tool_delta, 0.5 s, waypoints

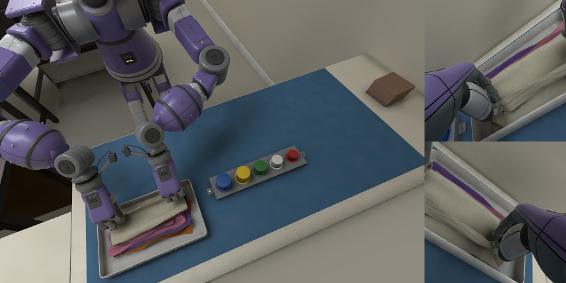R -353 635 145, -1 100 -1, 35 0 -94, 0, tips 16 50 121, 21 62 125, 5 63 123, -13 59 121. L -186 628 204, 1 100 -1, -36 1 93, 0, tips 18 -44 123, 21 -58 124, 5 -49 125, -13 -50 122. Base. Camera 674, -7 84 53, 100 9 0

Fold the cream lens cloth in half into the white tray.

R500509503t502511495i499486495m500500500r500500500 L500491502t499484492i499509497m500506497r500500500
